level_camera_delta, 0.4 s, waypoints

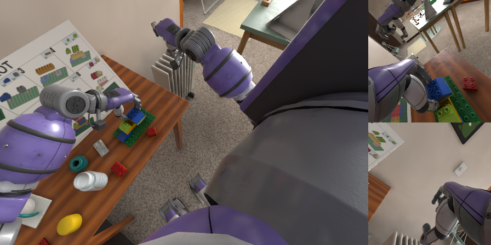R -83 375 505, -27 82 50, -59 -55 58, 34, tips 15 13 109, 15 80 110, 7 44 74, -10 40 66. L -199 469 252, 0 100 0, -58 0 -82, 41, tips 15 -18 124, 24 -74 125, 5 -74 125, -10 -43 56. Base. Head -40 66. Camera 538, 0 91 41, 100 0 0

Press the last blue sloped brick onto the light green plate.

R500500500500500500501t500500500i500501500m500500500r500500500 L501494501500500500504t500503500i500497500m500497500r500500500 B500500500
